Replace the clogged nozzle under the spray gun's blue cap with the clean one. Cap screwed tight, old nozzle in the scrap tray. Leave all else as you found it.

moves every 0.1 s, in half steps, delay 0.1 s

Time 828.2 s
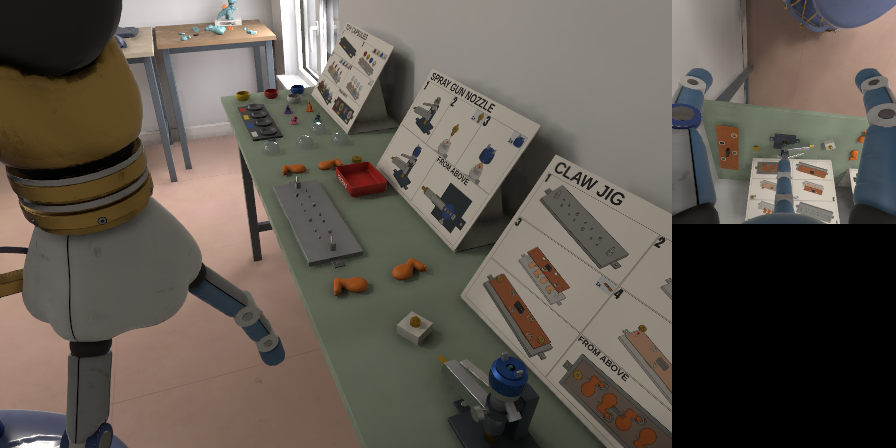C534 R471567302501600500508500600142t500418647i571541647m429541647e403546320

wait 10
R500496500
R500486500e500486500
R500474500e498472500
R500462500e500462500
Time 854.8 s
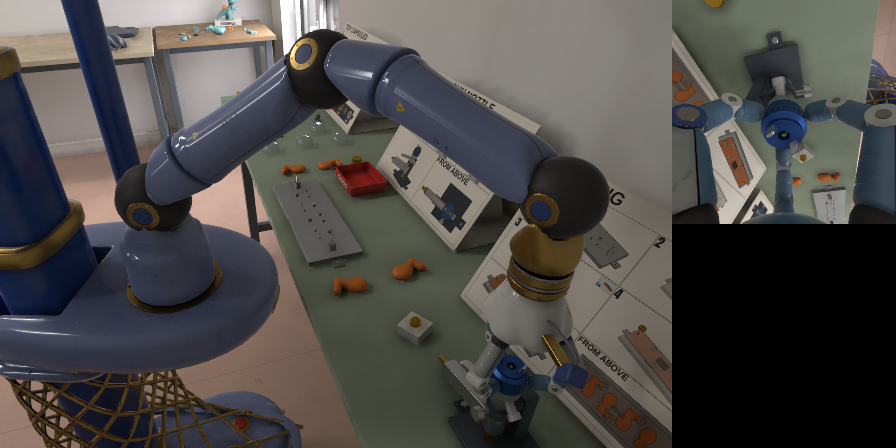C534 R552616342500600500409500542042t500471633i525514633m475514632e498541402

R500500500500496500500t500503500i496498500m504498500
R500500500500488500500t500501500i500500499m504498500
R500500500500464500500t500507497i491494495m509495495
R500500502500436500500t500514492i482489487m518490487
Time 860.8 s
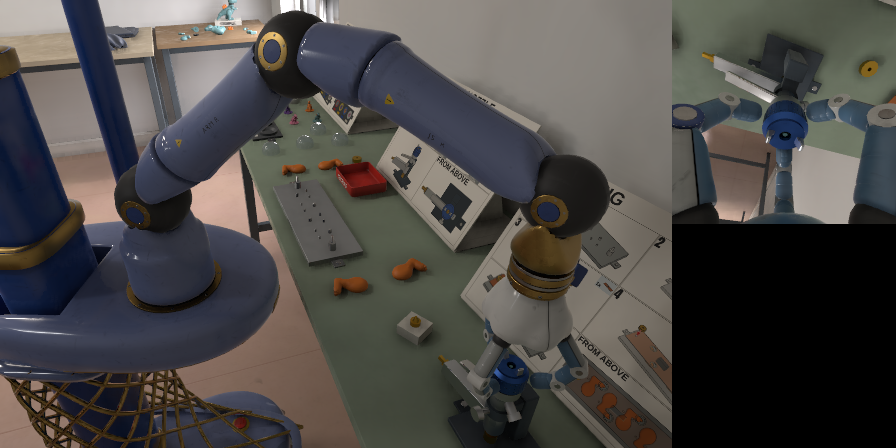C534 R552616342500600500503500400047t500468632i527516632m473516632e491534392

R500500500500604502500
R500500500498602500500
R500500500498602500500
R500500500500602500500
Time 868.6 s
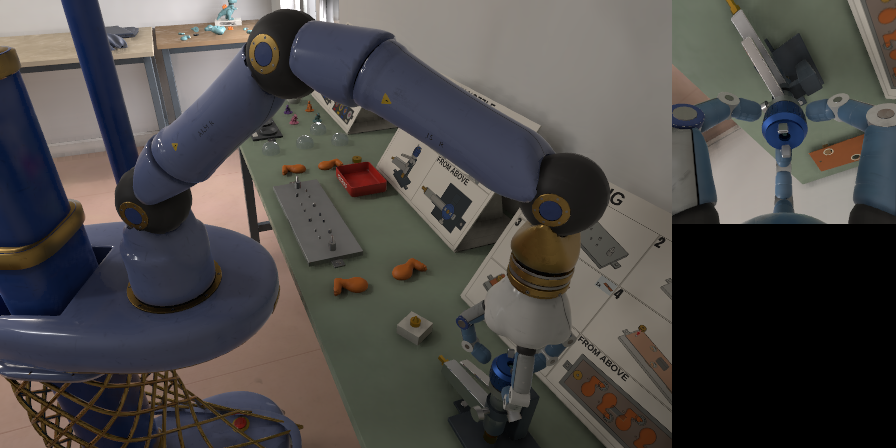C534 R552615342500600500563500423048t500468632i527516633m472516633e489533390

R500500500500602502500
R500500500498604500500
R500500500498602500500
R500500500500602500500
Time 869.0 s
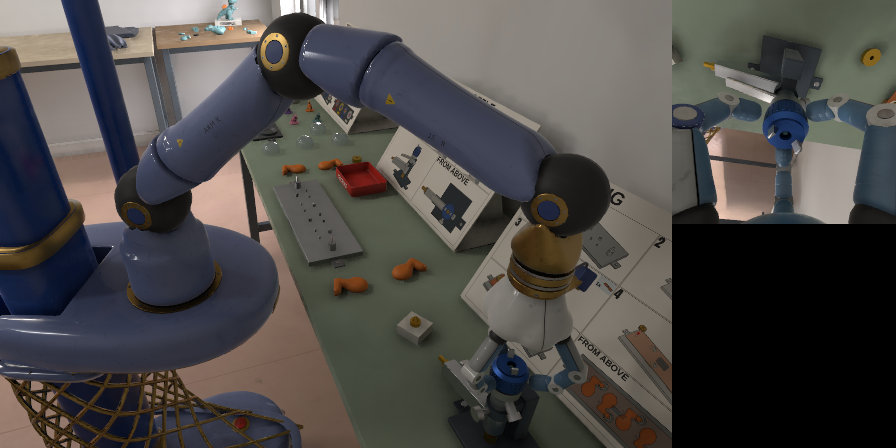C534 R552616342500600500490500400048t500468632i527516633m472516633e491535394

R500500500500590500500
R500500500500576500500
R500500500500544500500
hold
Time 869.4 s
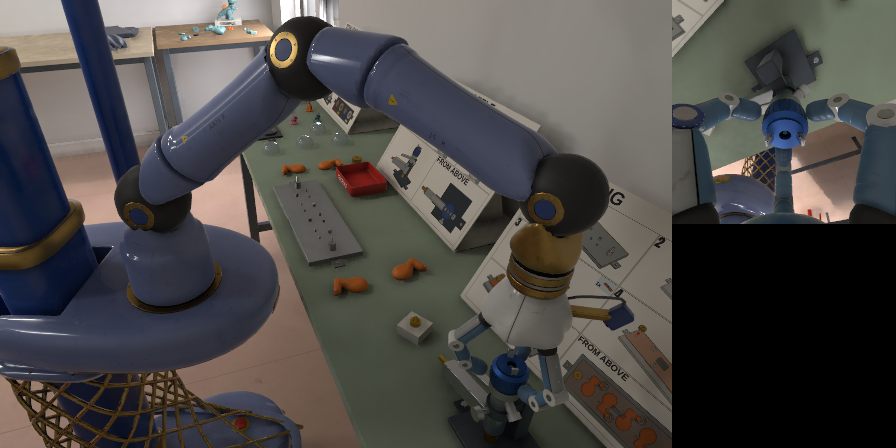C534 R552616343500600500430500429048t500468632i527516633m472516633e494536397

hold
hold
Rt500505500i496498500m504498500
hold
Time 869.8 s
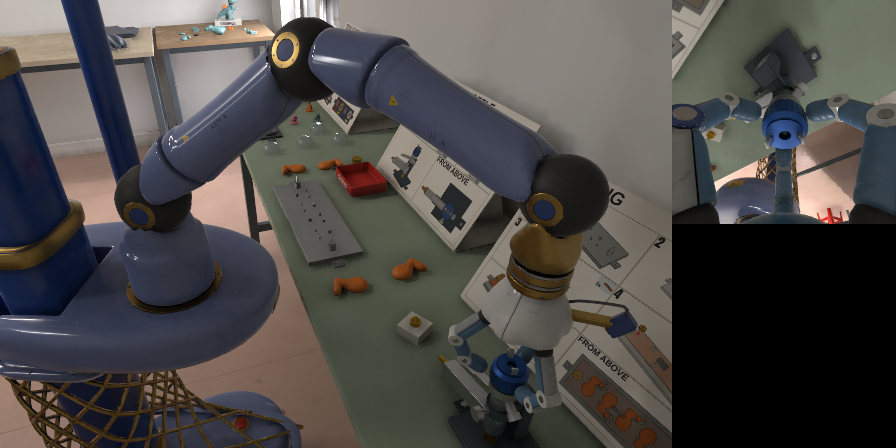C534 R552616342500600500425500434047t500468632i527516633m472516633e494536397

Ri496498500m505498500
R500498500500498502500t500505500i500500499m505498500
R500500500500496502500t500501500m505497500
R500500500500488500500t500503498i494497497m505497497
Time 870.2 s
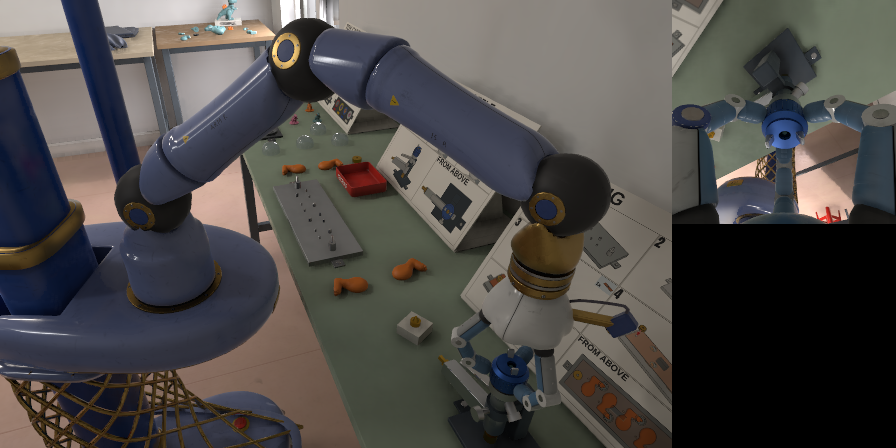C534 R552616342499600500426500433039t500473633i525515633m477513633e494537397

R498498500500464498500t500509495i486491493m512493492
R500498500500438500500t500514492i480488488m518490486
R500498500500416500500m518490487
R500498500500404498500t500516491i479488486m520489485
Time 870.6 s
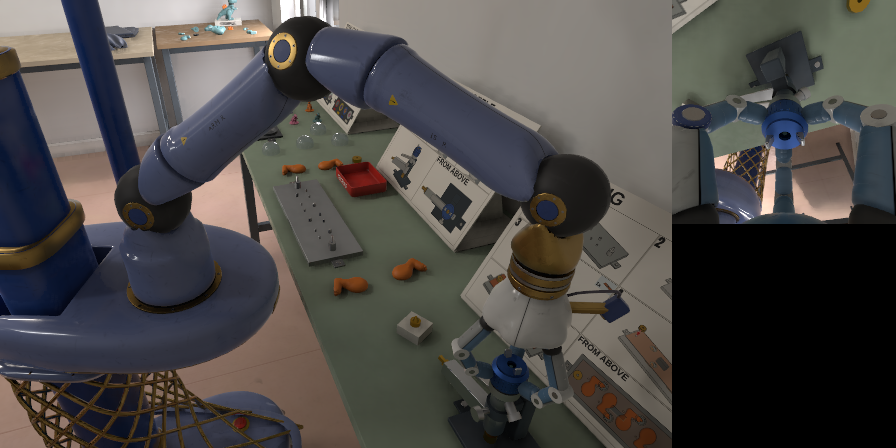C534 R552616342499600500453500412036t500474632i523514632m478512632e493536396

R500496500500396498500t500517490i477486484m522488483e490492488
R500496500500396500500t500519489i475485482m524487481
R500496500500396500500i475485481
R500496502500396500500
